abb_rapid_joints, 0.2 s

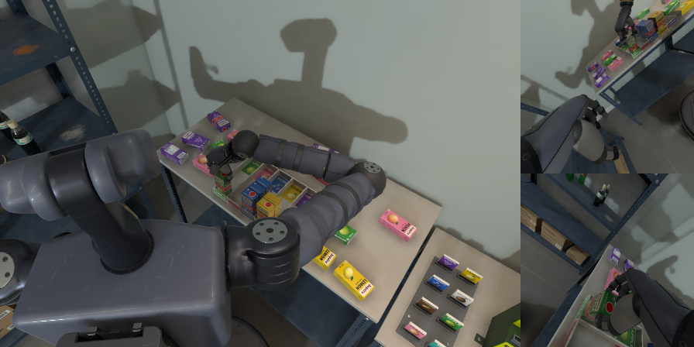R joints 70 54 -75 126 64 -62 28, 457 -110 104, 0 0 -100, 70 71 0, 27, tips 15 18 124, 15 76 125, 6 45 64, -10 42 57, -22 41 52. L joints 112 99 -102 127 106 -65 -21, 381 338 180, 0 0 -100, -67 74 0, 37, tips 15 -11 124, 15 -83 125, 6 -43 74, -10 -40 66, -22 -39 59. Torso joints 717. Camera -191 -190 877, 64 -4 -77, -8 -100 -1
T_ROB_R: MoveAbsJ [70.5,53.6,-75.2,125.7,63.5,-62.3,27.9], vmax, fine, tool0;
T_ROB_R: g_MoveTo 27.4;
T_ROB_R: Set_thumb [15.0,17.7,124.2];
T_ROB_R: Set_index [15.0,75.7,125.1];
T_ROB_R: Set_middle [6.3,44.6,64.2];
T_ROB_R: Set_ring [-10.4,41.8,57.4];
T_ROB_R: Set_little [-21.6,41.1,52.2];
T_ROB_L: MoveAbsJ [111.7,98.6,-101.8,126.7,105.9,-64.6,-21.2], vmax, fine, tool0;
T_ROB_L: g_MoveTo 36.7;
T_ROB_L: Set_thumb [15.2,-11.2,124.3];
T_ROB_L: Set_index [14.8,-82.5,125.4];
T_ROB_L: Set_middle [6.5,-43.3,73.9];
T_ROB_L: Set_ring [-10.1,-40.4,65.7];
T_ROB_L: Set_little [-21.6,-39.1,59.1];
Set_torso [717.1];

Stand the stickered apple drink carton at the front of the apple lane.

T_ROB_R: MoveAbsJ [70.2,53.4,-75.4,125.6,63.1,-62.1,27.9], vmax, fine, tool0;
T_ROB_R: g_MoveTo 29.7;
T_ROB_R: Set_thumb [15.0,15.7,124.2];
T_ROB_R: Set_index [15.0,78.7,125.1];
T_ROB_R: Set_middle [6.3,44.7,64.2];
T_ROB_R: Set_ring [-10.6,42.0,57.0];
T_ROB_R: Set_little [-21.2,41.1,52.2];
T_ROB_L: MoveAbsJ [111.7,98.6,-101.9,126.6,105.9,-64.6,-21.2], vmax, fine, tool0;
T_ROB_L: g_MoveTo 36.9;
T_ROB_L: Set_thumb [15.3,-11.0,124.3];
T_ROB_L: Set_index [14.9,-82.7,125.4];
T_ROB_L: Set_middle [6.5,-44.0,73.4];
T_ROB_L: Set_ring [-10.2,-41.0,65.2];
T_ROB_L: Set_little [-21.3,-39.2,58.5];
